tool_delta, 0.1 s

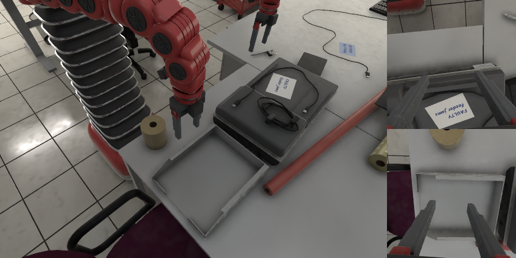R -5 509 385, 0 100 3, 76 -2 64, 54. L 279 530 843, 0 100 0, 72 0 69, 80. Camera 730, 2 80 60, 100 -2 0

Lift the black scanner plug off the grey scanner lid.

R516529512492509521480 L500500500500500500500
